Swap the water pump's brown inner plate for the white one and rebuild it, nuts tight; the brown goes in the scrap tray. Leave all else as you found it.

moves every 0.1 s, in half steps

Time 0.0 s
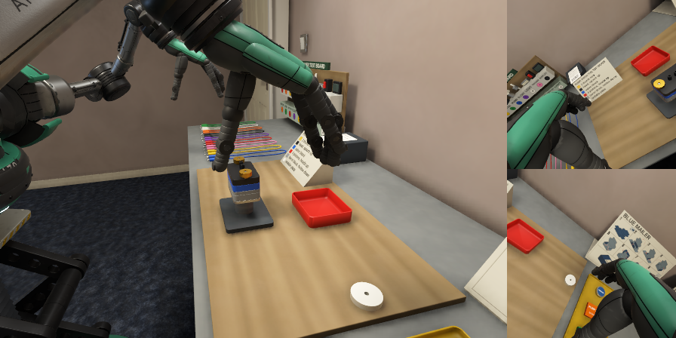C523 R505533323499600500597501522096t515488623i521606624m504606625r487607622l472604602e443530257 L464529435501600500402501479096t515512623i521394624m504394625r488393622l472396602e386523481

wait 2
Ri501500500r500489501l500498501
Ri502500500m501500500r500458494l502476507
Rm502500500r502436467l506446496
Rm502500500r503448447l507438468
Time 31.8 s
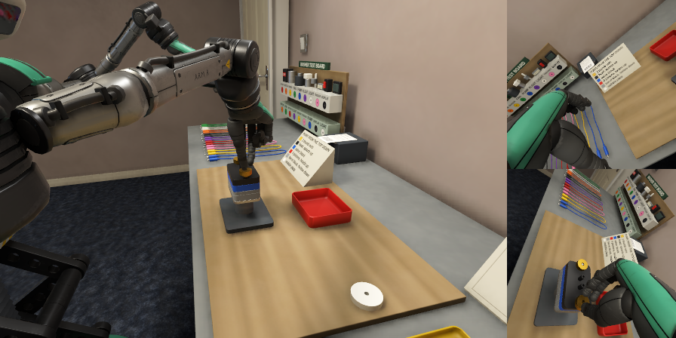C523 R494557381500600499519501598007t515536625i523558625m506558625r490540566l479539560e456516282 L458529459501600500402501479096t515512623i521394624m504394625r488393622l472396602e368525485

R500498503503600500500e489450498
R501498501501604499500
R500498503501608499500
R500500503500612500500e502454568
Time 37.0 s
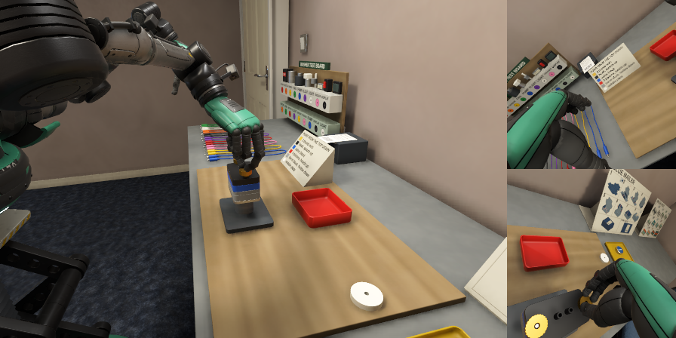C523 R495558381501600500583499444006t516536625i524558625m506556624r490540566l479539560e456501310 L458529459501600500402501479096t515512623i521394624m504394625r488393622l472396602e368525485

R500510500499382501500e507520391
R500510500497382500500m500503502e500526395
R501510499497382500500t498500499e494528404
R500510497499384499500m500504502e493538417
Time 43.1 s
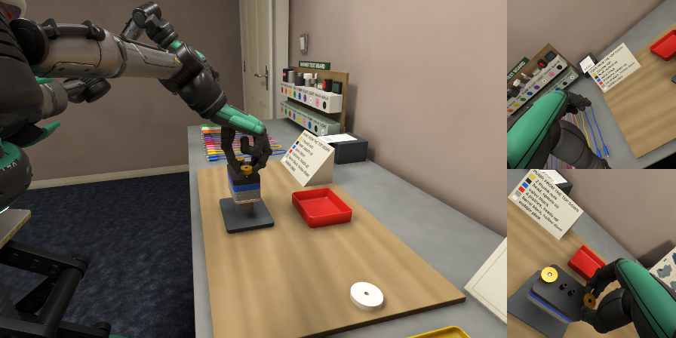C523 R494560382500600500595500530018t516530624i524562625m505563625r491541557l479540552e455503290 L458529459501600500402501479096t515512623i521394624m504394625r488393622l472396602e368525485

hold
R501500499
R500506500r500502499l500501500
R500508500
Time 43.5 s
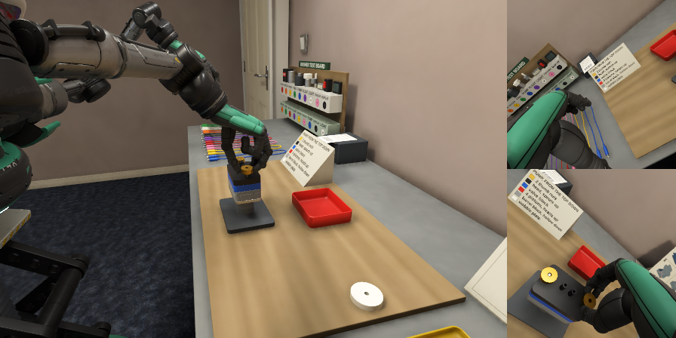C523 R495560382500600500595500530018t516530624i524562625m505563625r490542556l478541551e455503290 L458529459501600500402501479096t515512623i521394624m504394625r488393622l472396602e368525485

hold
hold
hold
R500498500t499507498i499497499m500497499
Rt500499500i500499500m500499500
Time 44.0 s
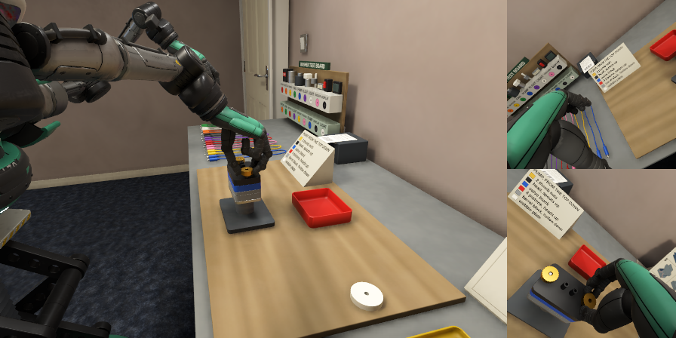C523 R494561382500600500595500530018t516530624i524562625m505564625r490543556l478542551e455504290 L458529459501600500402501479096t515512623i521394624m504394625r488393622l472396602e368525485

R500496500i500501500m500501500
R500494500t500499500i500502500m500502500
R500490500t500499500i500503500m500503500
R500486500t500498500i500503500m500503500
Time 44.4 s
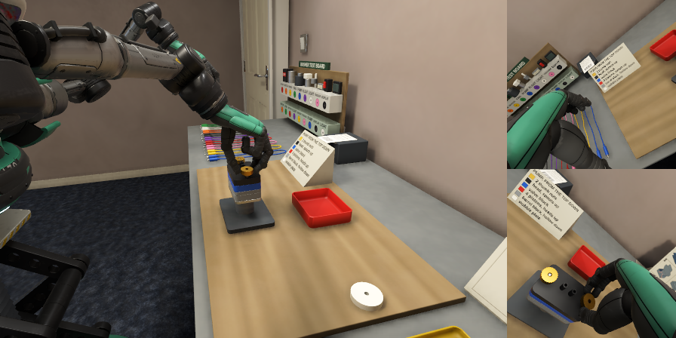C523 R495560382500600500595500530022t516528624i524564625m505566625r490543556l478542551e455503290 L458529459501600500402501479096t515512623i521394624m504394625r488393622l472396602e368525485

R500482500t500497500i500503500
R499482499i500503500m500502500r500498502l500499502
R499488499i500503500r500499504
Rm501501500r500497505l501498506
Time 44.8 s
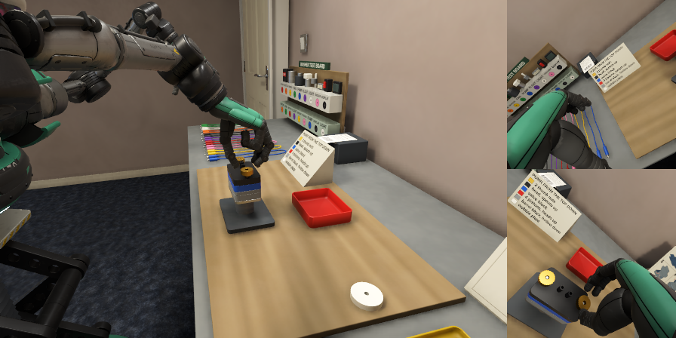C523 R495557381500600500595500530028t516525624i524568625m505568625r490541558l478541552e455502290 L458529459501600500402501479096t515512623i521394624m504394625r488393622l472396602e368525485

Rt499499500r500499506l501499503
hold
R500500500500506500500t499502500i500498500m500497500r500500505l500499504
R500500500501542501500t500508500i500493500m500492500
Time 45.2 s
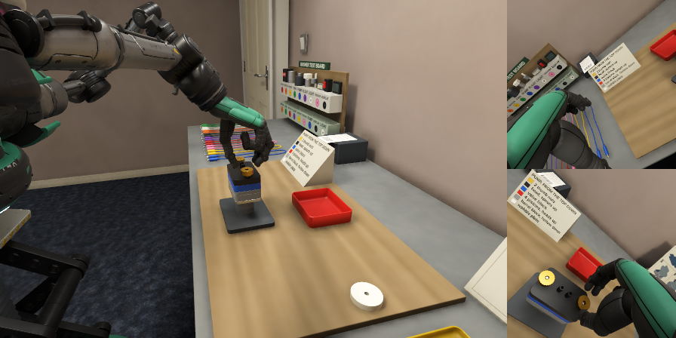C523 R495557381500600500596500528029t515525624i524568625m506568625r490540564l479540556e455502290 L458529459501600500402501479096t515512623i521394624m504394625r488393622l472396602e368525485

R500500500501582501500t500509500i500492500m500492500e502480571
R501500501500604500500t501505499i500499500m500498499l501500500
R500500500500608500500t500499500i500499500m500498500l501500500e496486601
R499500499500610500500t500503500i500496500m500496500
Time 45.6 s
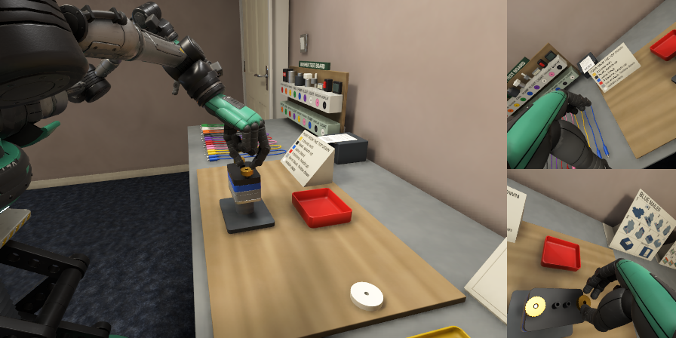C523 R495557381499600501593501463016t515532624i524564625m506562625r490540566l479539559e455499306 L458529459501600500402501479096t515512623i521394624m504394625r488393622l472396602e368524485

R500498497500602500500t500502500i500496500m500496500
R499502499499566501500t500503500i500495500m500497500
R500506500497526500500t500502500i500499500
R500514500t500508498i499497499m500496499r500501498l500501499
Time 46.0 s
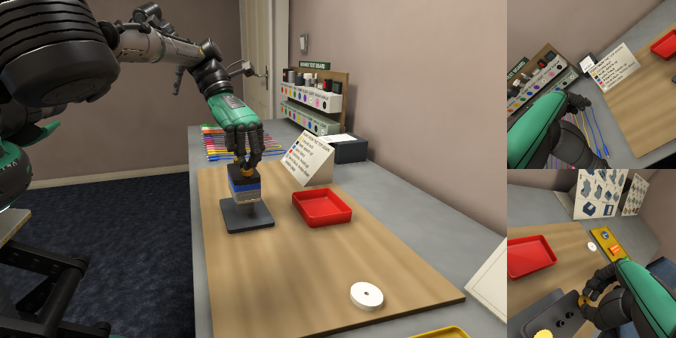C523 R495557381500600500565500424009t515534624i524558625m506558625r490540566l479539559e454502319 L459529459500600500402500479096t515512623i521394624m504394625r488393622l472396602e368524485

R499522499500492500500t499500500i499500500m500499500r500501500l500501500
R500518500500452500500t500504499i499497499m500497499r500500499e504492457
R500516500500410500500t501510497i499495499m500496499r500500497l500500498e506484421
R499516501499388501500t501515495i499492498m500495498e505490401
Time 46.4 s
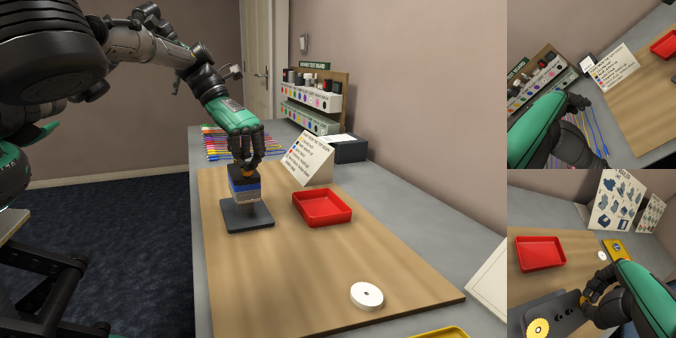C523 R495558381501600500585499447004t516536624i523557625m506554623r490540565l479540559e455500312 L458529459501600500402501479096t515512623i521394624m504394625r488393622l472396602e368525485

R499516501499384501500t501514495e505508395
R499516501499382501500r500500497l501501498e501518394
R500516500497382500500t502512496i500494498m500500501l501501498e497526401
R500516500497386500500t501509497i500495498m500502501r500500497l501501498
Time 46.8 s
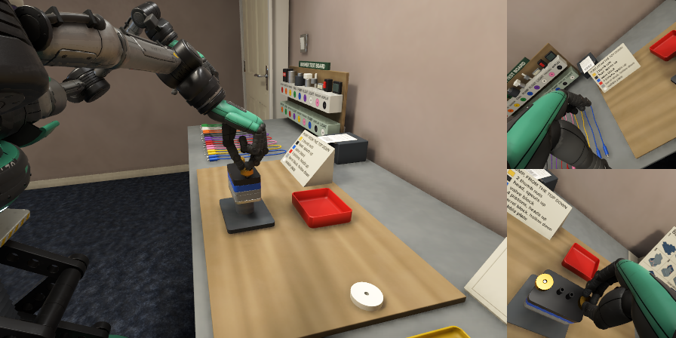C523 R495558382500600500599500517002t515537623i523557625m506550622r490541561l479540556e455502291 L458528459501600500402501479096t515512623i521394624m504394625r488393622l472396602e368524485

R500514500499390501500t501505498i500497499m500503502r500500497l500500498
R501514499499394501500t501503499i500498500m500504502l500500498
R500514497500400500500t501502499r499501498l500500498
R500514497500402500500t501505499i500498500m500502501
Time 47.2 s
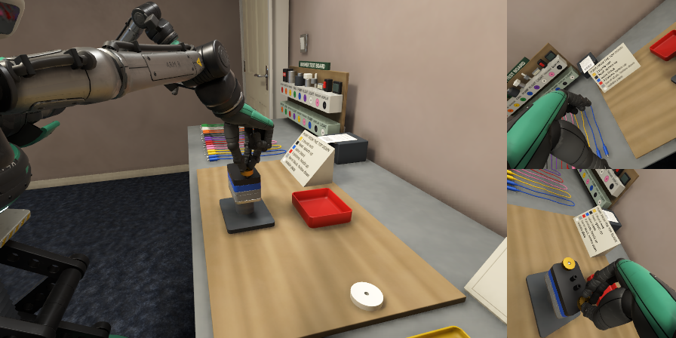C523 R494558382500600500552500585004t515536624i523556625m506553623r490541558l479541553e455511281 L458529459501600500402501479096t515512623i521394624m504394625r488393622l472396602e368524485

R500514497499400501500t501506498m500501500l500501499
R500514497499396501500r500501499l500501499
R500514497499390501500
R500514497499386501500r500501499
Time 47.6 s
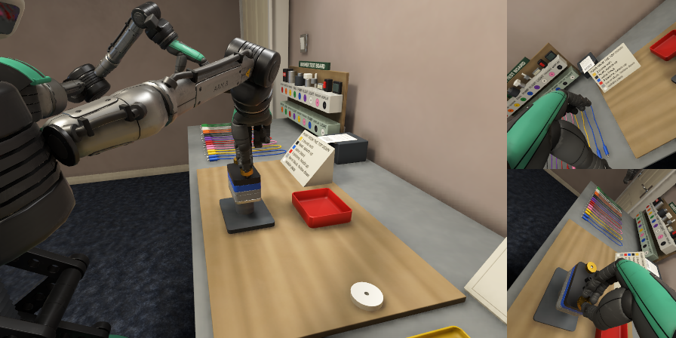C523 R494558381500600500481500598004t515536623i524556625m506553623r490542557l478542552e459521288 L458529459501600500402501479096t515512623i521394624m504394625r488393622l472396602e368524485

R499514499497382500500t501508498i499497499m500499500r500501499
R499512499500392500500t501510497i499496498l500500499
R499500499500432500500t501511497m500498500
R499490499499484501500
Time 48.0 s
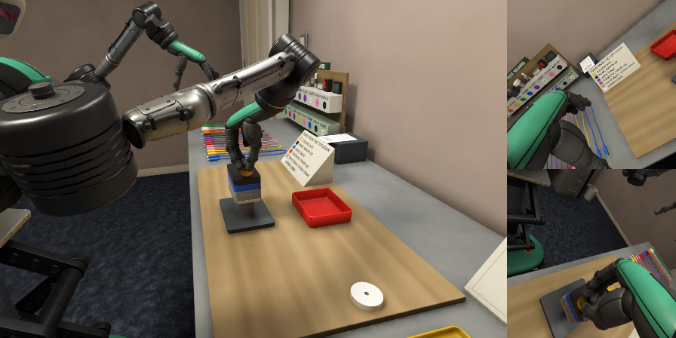C523 R494558381500600501423499564004t515536624i523556625m506552623r490543556l478542551e460523309 L458529459501600500402501479096t515512623i521394624m504394625r488393622l472396602e368524485

R500488500499546499500t501510497m500500499e501492446
R500490500500592497500t501507498i499497499m500501500e498494394
R499494499501612499500t499496502i501505502m500506503r500498510l501497509e489492380
R500498500503614500500
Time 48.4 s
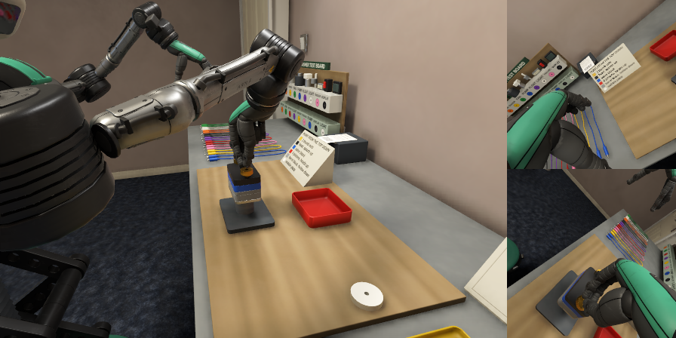C523 R495556381500600499465501594000t516541623i523554624m506553623r490542558l478541552e460522293 L458529459501600500402501479096t515512623i521394624m504394625r488393622l472396602e368524485

R500500503503610500500e479470420
R500498503504604498500t500498500m500502500r500500502l500500502
R499498501504600498500r500500501
R499498501503600500500e487448493
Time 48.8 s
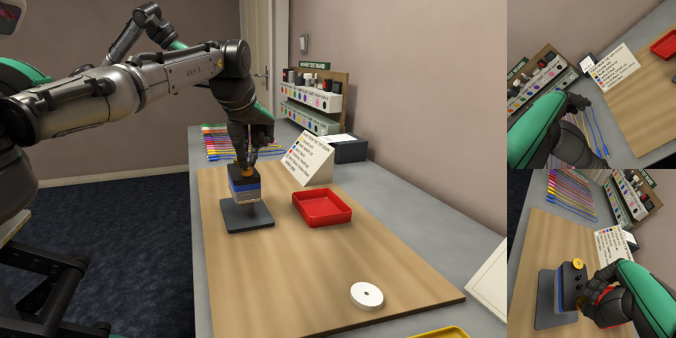C523 R495557381500600499531501595007t515536625i524558625m506558625r490541566l479539560e456514281 L458529459501600500402500479096t515512623i521394624m504394625r488393622l472396602e368525485

R499498501503604500500
R500498503503606500500
R500502503501610501500e502456559
R501500501500614500500
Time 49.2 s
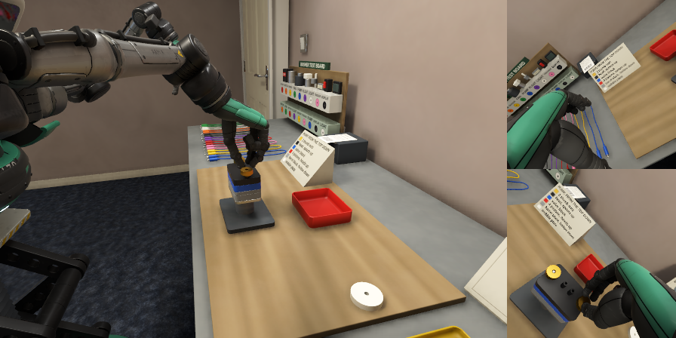C523 R494557382500600501592500540008t515535624i524558625m506558625r490541566l479539560e455504287 L458529459501600500402501479096t515512623i521394624m504394625r488393622l472396602e368524485

R500500500500616500500
R500498500500618500500e498472610
R499500499499618501500
R499500499499616501500e489496611
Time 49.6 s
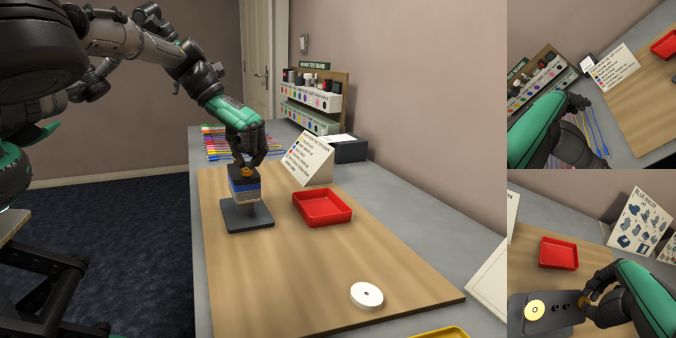C523 R495557381501600501591499458008t515535624i524558625m506558625r490541566l479539560e455499308 L458529459501600500402501479096t515512623i521394624m504394625r488393622l472396602e368524485

R497508500500594503500
R497518500499552501500
R499522499499496501500
R499518499499438501500
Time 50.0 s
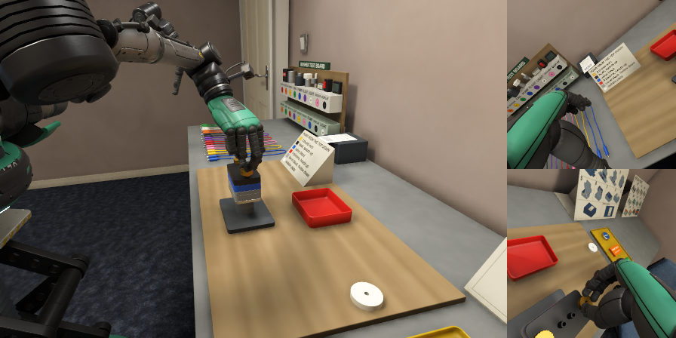C523 R495558381501600500568499427007t515535624i524558625m506557624r490541566l479539560e454501318 L458529459501600500402501479096t515512623i521394624m504394625r488393622l472396602e368525485

R497516500499400501500t500501500
R500516500499384501500m501502503
R500516500499382501500t498499501m501503503
R499516499497382500500m501504503e500524398
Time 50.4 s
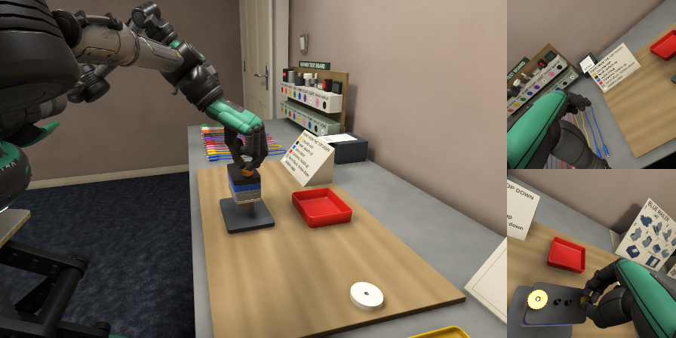C523 R495558382501600501600500494005t517536624i524558626m506555624r490541566l479539560e456501298 L458529459501600500402501479096t515512623i521394624m504394625r488393622l472396602e368525485

R499516499497382500500t497499501m501505503e496530405
R499516499497384500500m501506503e495540418
R500516497499388501500e497546436
R503516497499394501500t497498500m500507503e500548459
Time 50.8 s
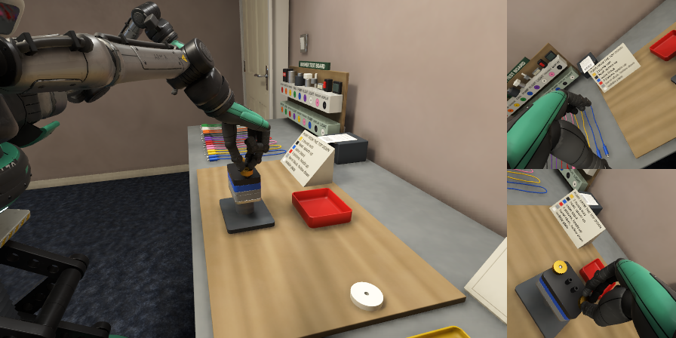C523 R494558382501600500579500561005t516537625i524558626m506555624r490541566l479539560e455508283 L458529459501600500402501479096t515512623i521394624m504394625r488393622l472396602e368525485

R503514497500408500500
R501514499501446501500t496498500m500507504
R504514498501480501500t497498500m500508504
Rt497498500
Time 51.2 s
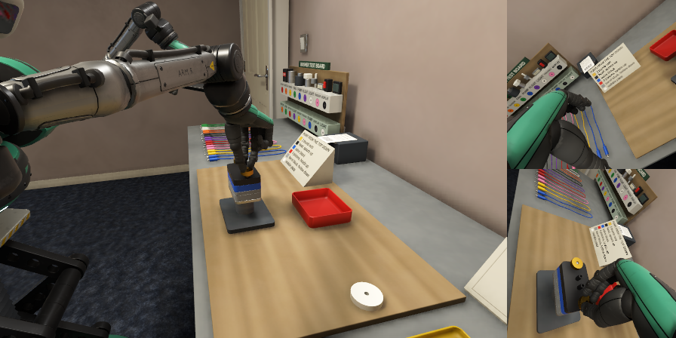C523 R494558382500600500539500592005t515536624i524558626m506555624r490541566l479539560e455513280 L458529459501600500402501479096t515512623i521394624m504394625r488393622l472396602e368524485

Rm501509504
R503502500500500500500m501510505
hold
Rm501510504
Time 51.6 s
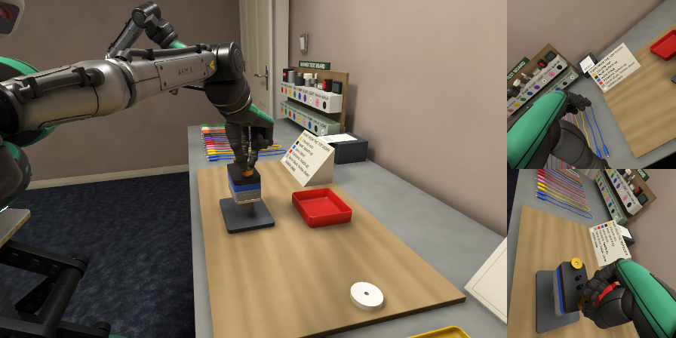C523 R494558382500600500539500592008t513535624i524558626m506558626r490541566l479539560e455513280 L458529459501600500402501479096t515512623i521394624m504394625r488393622l472396602e368524485

hold
hold
Rt500499500
Rt501500500m499500500
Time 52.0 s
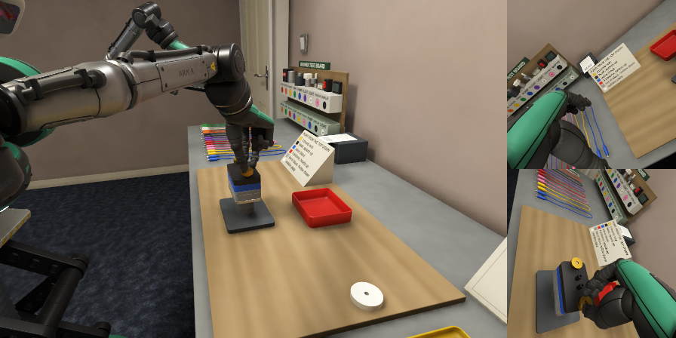C523 R494558382500600500539500592012t513535624i524558625m507565628r490541566l479539560e455513280 L458529459501600500402501479096t515512623i521394624m504394625r488393622l472396602e368524485

Rt502500500m499494497
R500498500m499493497
R499496499499502501500t502501501m500495498
R499496499499530501500
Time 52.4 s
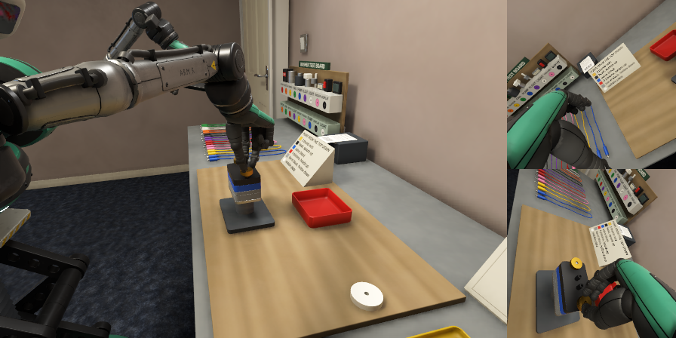C523 R494558382500600500539500592009t514535624i524558625m506560626r490541566l479539560e455513281 L458529459501600500402501479096t515512623i521394624m504394625r488393622l472396602e368524485

R500496500500568500500t501501500m500498499
R499498501501594499500m500497499e493452519
R499498501503606500500
R499498501501612501500m500497499e501452564
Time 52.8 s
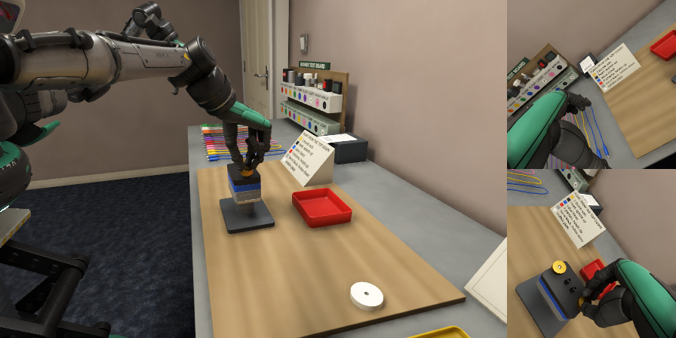C523 R494558382499600500579501562008t515536624i524558625m506560626r490541566l479539560e455505285 L458529459501600500402501479096t515512623i521394624m504394625r488393622l472396602e368524485

R500500500500614500500m500496498
R500500500499614499500m500495498
R499500501500614500500e500484605
R497500500500614500500
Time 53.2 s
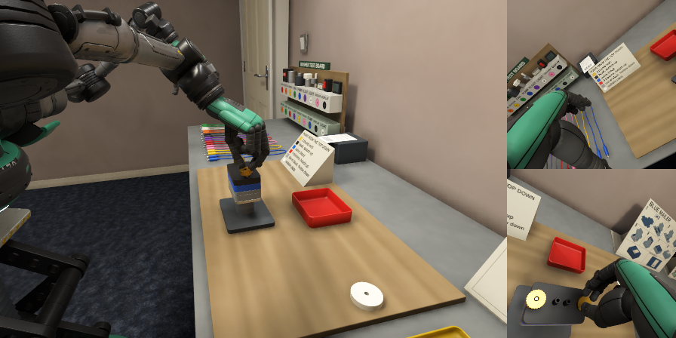C523 R495558381500600501599500485007t515536624i524558625m507558625r490541566l479539560e455499303 L458529459501600500402501479096t515512623i521394624m504394625r488393622l472396602e368524485

R497500500499612501500
R497508500499588501500e495520581
R497522500499546501500e497516544
R497526500499488501500e503504494
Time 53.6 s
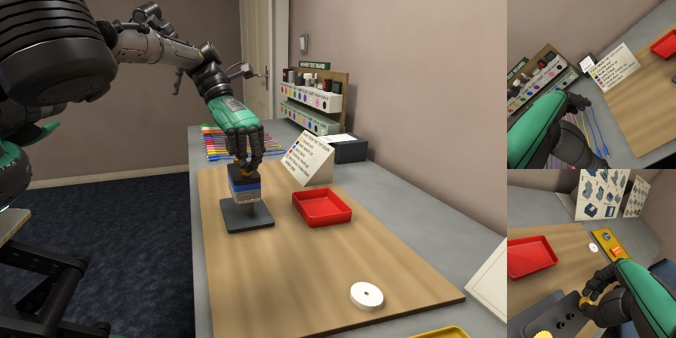C523 R496558381501600501565500424008t515536624i524558625m507558625r490541566l479539560e454502319 L458529459501600500402501479096t515512623i521394624m504394625r488393622l472396602e368524485

R499522501499432501500e507494440
R499522501497396503500t499500500e509494412
R500522503497384503500e507504399
R499522501496382502500m499496499e501510394
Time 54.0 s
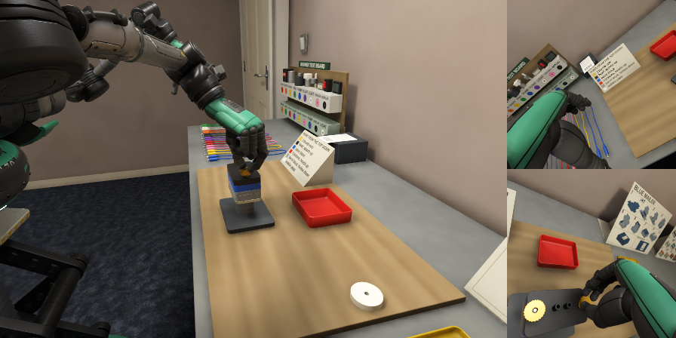C523 R495558381500600501597500476008t517536624i524558626m506559625r490541566l479539560e455499303 L458528459501600500402501479096t515512623i521394624m504394625r488393622l472396602e367524485

R497522503497382500500t497500501e498522400
R497522500497384500500t496499500
R499522499497388500500i500499499
R499522499497392500500t496499500
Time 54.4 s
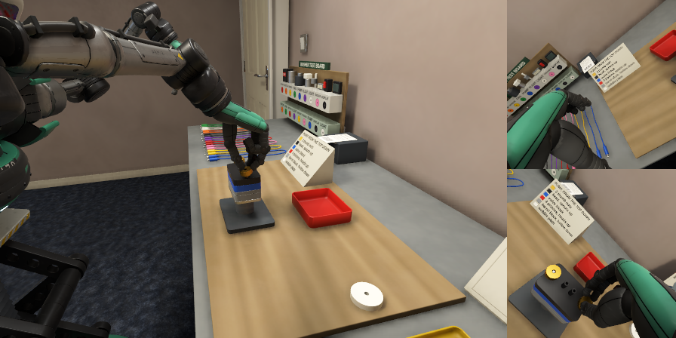C523 R495558382500600500589500546007t517536624i524558626m505559626r490541566l479539560e455505285 L458529459501600500402501479096t515512623i521394624m504394625r488393622l472396602e368524485

R500522497497396500500t495499501m501495498
R498522496500400500500e507550481
R500520497500400500500e513564501
R501522496499398501500t496500500i500500501e519572526
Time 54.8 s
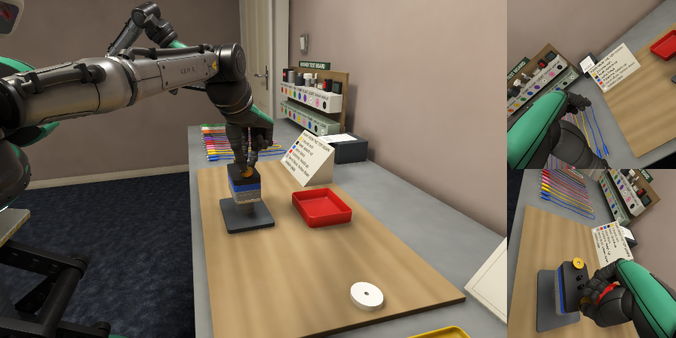C523 R494558382500600499536500593008t515536625i524558625m506559626r490541566l479539560e456515282 L458529459501600500402501479096t515512623i521394624m504394625r488393622l472396602e368524485

R501522496499394501500e521562550
R501522496499388501500m500494497e521542577
R501522496500384503500e517528599
R501522496500382503500e509508619
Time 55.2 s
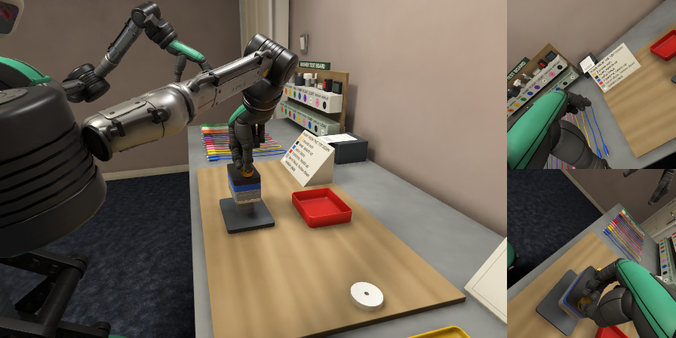C523 R494558381501600499452502588008t514535625i524558626m507559626r490541566l479539560e460522297 L458528459501600500402501479096t515512623i521394624m504394625r488393622l472396602e368524485

R501510499501410501500m500493497e500494599
R501494499501454501500t498501499
R501486499
Rt500501499
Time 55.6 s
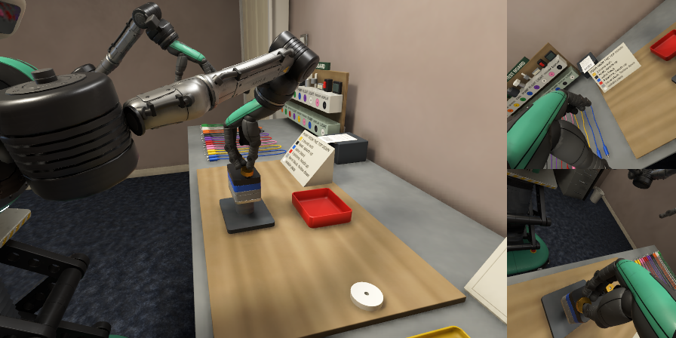C523 R494557381500600499421501562007t512536624i524558626m507557625r490541566l479539560e460521310 L458529459501600500402500479096t515512623i521394624m504394625r488393622l472396602e368524485

Rt502500500m499495498
Rt503500500m500503501
Rm500505502
R501500501500526500500t501494500i500506499m500511502
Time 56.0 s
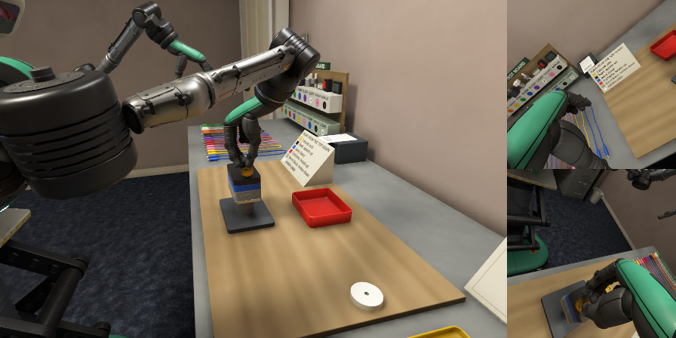C523 R494556381500600500421501562005t514536624i524558626m506554623r490541566l479539560e460520310 L458529459501600500402501479096t515512623i521394624m504394625r488393622l472396602e368524485

R503500500500566500500t500488500i500512499m500514501
R503500497500592500500t500484501i500516500m500517501e495498394
R500498497503600500500t500488500
R499498501503602500500e483476410
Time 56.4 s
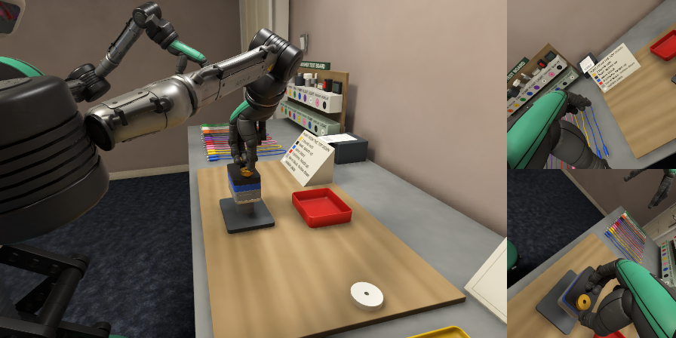C523 R495556381500600498467502595036t515522625i524573625m507573626r490541566l479539560e459520292 L458529459501600500402501479096t515512623i521394624m504394625r488393622l472396602e368524485

R497498503503604500500
R499500504503602500500
R499498501503598500500e481448471 L500500500
R499498501503598500500
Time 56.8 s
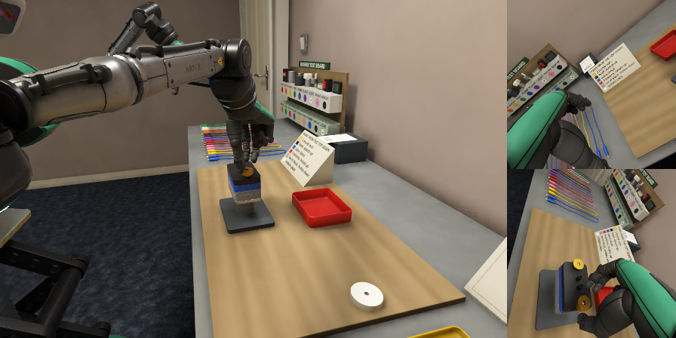C523 R494557381499600499539501592040t514519624i524574626m507575626r490541566l479539560e455511281 L458529459501600500402501479096t515512623i521394624m504394625r488393622l472396602e368524485

R499498501501598499500
R500500503501598499500
R501500501501600501500e499454557
R501500501501602501500
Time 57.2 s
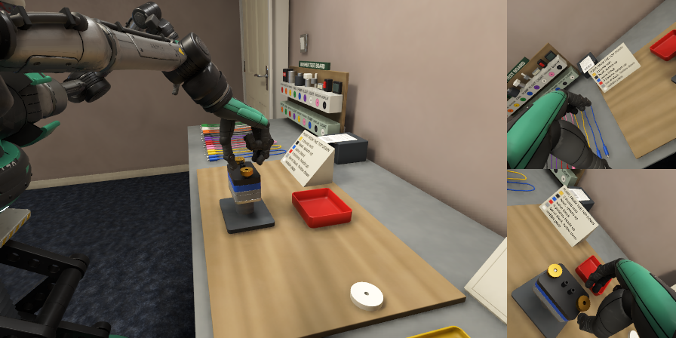C523 R494557381499600500589501545040t514519624i524574626m507575626r490541566l479539560e454501287 L458529459501600500402501479096t515512623i521394624m504394625r488393622l472396602e368524485

R501500501500604500500
R500504500500586500500e502482576
R499514501499546499500
R499524499
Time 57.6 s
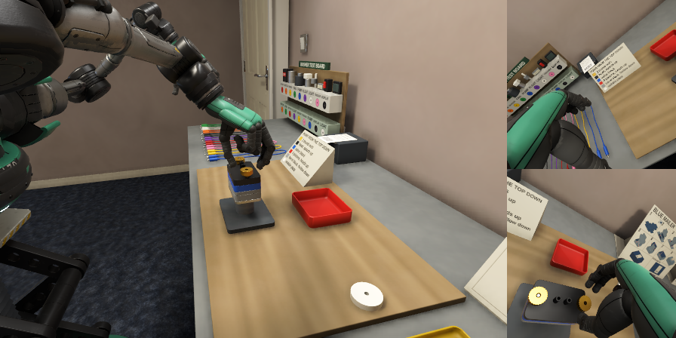C523 R495558382500600501599500490040t514519624i524574626m507575626r490541566l479539560e454497300 L458529459501600500402501479096t515512623i521394624m504394625r488393622l472396602e368524485

R500526497499502501500
R499518499
R499508501
hold
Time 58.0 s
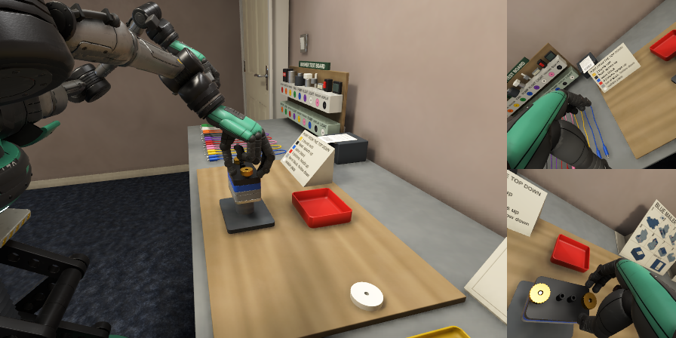C523 R495562381500600500599500489040t514519624i524574626m507575626r490541566l479539560e455499300 L459529459501600500402501479096t515512623i521394624m504394625r488393622l472396602e368524485

R500500500
hold
Rt501505501i500494500m500494500
Rt501511501i500489500m500489500
Rt500512500i500488500m500488500
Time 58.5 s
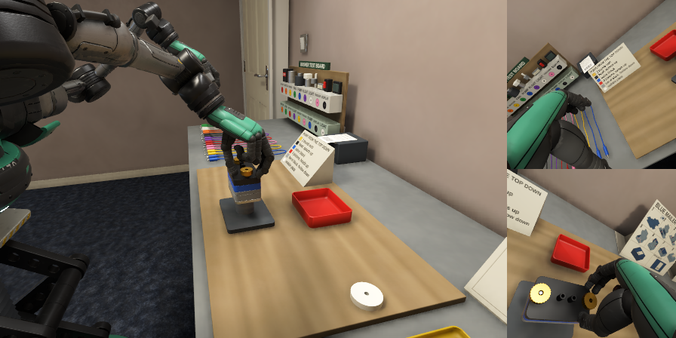C523 R495562381500600500599500489031t515523625i524569626m507570626r490541566l479539560e455499300 L458529459501600500402501479096t515512623i521394624m504394625r488393622l472396602e368524485

Rt500505499i499497499m500497499
Ri500498500m500498500
Rt500504499i500498500m500497499
Rt501511498i499493499m499493498r500500498l500501498
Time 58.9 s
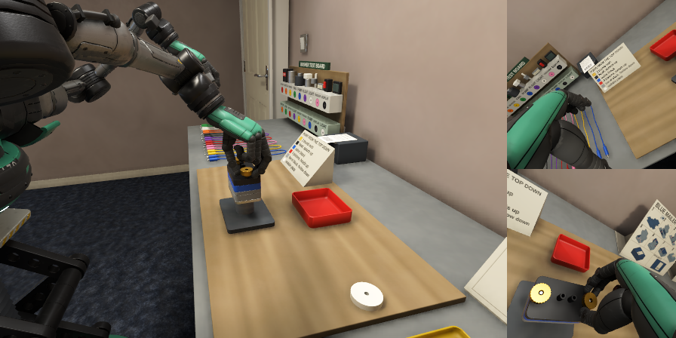C523 R495562381500600500599500489021t515528624i524564626m507564626r490541566l479539560e455499300 L458529459501600500402501479096t515512623i521394624m504394625r488393622l472396602e368524485

Rt501517495i499491497m499491496r500500497l501500497
R500498500500492500500t501517494m499491496l501501497
R500498500500478500500t501517495i499492498m500491497r500500497l501501497
R501496499500468500500t500511497i499495499m500493498r500500497
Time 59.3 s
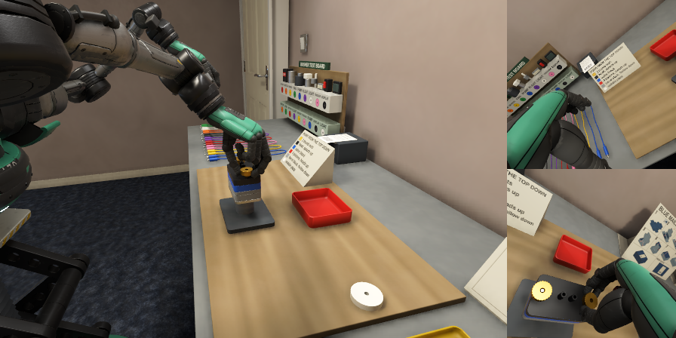C523 R495562382500600500600500496017t516530624i524561625m506563625r490541563l479540556e455499299 L458529459501600500402501479096t515512623i521394624m504394625r488393622l472396602e368524485

R501494499501462499500l500500498e496500463
R500494500501462499500t499512497m500494498r500500497l500500498
R500492500500462500500t498514496l500500498
R500492500500468500500t497516495i499493497m500494497r500501497l500501498
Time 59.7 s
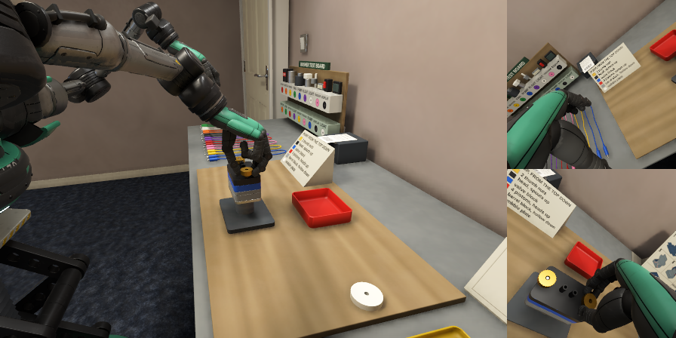C523 R495562382500600500598500520017t518529624i524561625m506562625r490540560l479540554e454500292 L458529459501600500402501479096t515512623i521394624m504394625r488393622l472396602e368524485

R500492497t496518494m500493497r500501497l500501498
Ri499494498
R501500499500500500500r500501498l500501499
R501500499m500491496l500501499
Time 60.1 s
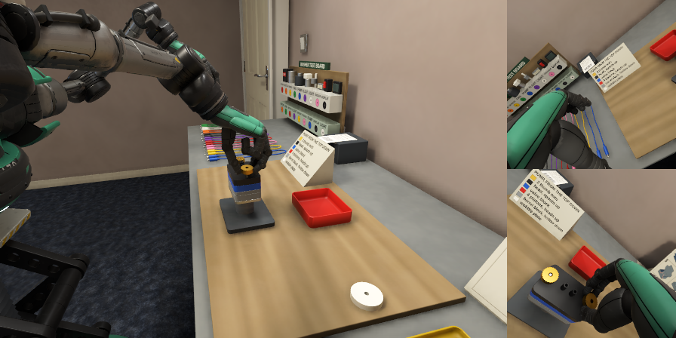C523 R495560382500600500595500531016t515530624i524560625m506563626r490542557l478541552e454501290 L458529459501600500402501479096t515512623i521394624m504394625r488393622l472396602e368524485

R503502497
R501506496
R501510496
hold
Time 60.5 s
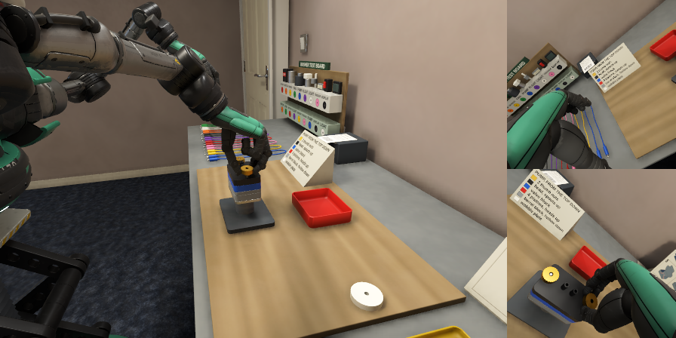C523 R494561382500600501595500531016t515530624i524560625m507563626r490542556l478542551e454501290 L458529459501600500402501479096t515512623i521394624m504394625r488393622l472396602e368524485

hold
R503502497
hold
R503500497t500509497i499497499m500495498
Rt500501500i500499500m500499500
